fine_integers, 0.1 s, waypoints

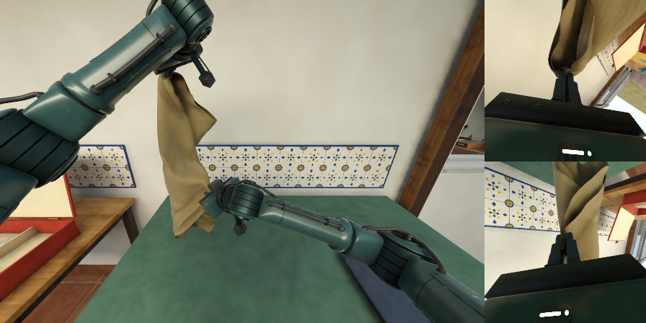R 561 102 1134, 75 52 -40, -65 70 -30, 7. L 614 201 1477, 78 56 -29, -63 69 -36, 3. Base. Head 0 22. Camera 122 0 1420, 93 0 -38, 0 -100 0
56102,10176,113384,-9036,17681,1778,706,61449,20087,147671,-9001,16382,1617,275,0,0,0,16,3857

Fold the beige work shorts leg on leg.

57079,6365,114957,-9299,17582,1312,780,62415,19758,147355,-9537,16042,169,0,29,32,-2,16,3886
